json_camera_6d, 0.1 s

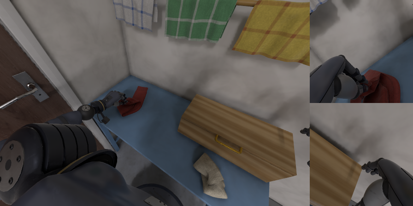R 471 132 356, 0 67 74, 57 -61 55, 96, tips 15 -12 123, 21 106 124, 4 106 125, -13 107 122, -28 104 102. L -178 -10 703, 39 16 91, -48 87 5, 0, tips 14 -38 125, 21 -49 125, 4 -51 126, -13 -47 122, -28 -49 110. Base. Head 35 48. Camera 585, 0 -67 -74
{"right": {"position": [0.471, 0.132, 0.356], "rotation": [-0.819, -0.426, 0.384, 0.574, -0.608, 0.549], "gripper": 0.096, "thumb": [0.015, -0.012, 0.123], "index": [0.021, 0.106, 0.124], "middle": [0.004, 0.106, 0.125], "ring": [-0.013, 0.107, 0.122], "little": [-0.028, 0.104, 0.102]}, "left": {"position": [-0.178, -0.010, 0.703], "rotation": [0.785, 0.460, -0.415, -0.485, 0.873, 0.053], "gripper": 0.000, "thumb": [0.014, -0.038, 0.125], "index": [0.021, -0.049, 0.125], "middle": [0.004, -0.051, 0.126], "ring": [-0.013, -0.047, 0.122], "little": [-0.028, -0.049, 0.110]}, "base": [0.000, 0.000, 0.000], "head": [0.611, 0.837]}

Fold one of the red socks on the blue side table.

{"right": {"position": [0.471, 0.132, 0.356], "rotation": [-0.819, -0.426, 0.384, 0.574, -0.608, 0.549], "gripper": 0.096, "thumb": [0.015, -0.012, 0.123], "index": [0.021, 0.106, 0.124], "middle": [0.004, 0.106, 0.125], "ring": [-0.013, 0.107, 0.122], "little": [-0.028, 0.104, 0.102]}, "left": {"position": [-0.183, -0.001, 0.708], "rotation": [0.779, 0.469, -0.416, -0.490, 0.870, 0.063], "gripper": 0.000, "thumb": [0.018, -0.062, 0.116], "index": [0.020, -0.036, 0.119], "middle": [0.004, -0.044, 0.123], "ring": [-0.013, -0.048, 0.122], "little": [-0.028, -0.050, 0.109]}, "base": [0.000, 0.000, 0.000], "head": [0.611, 0.837]}
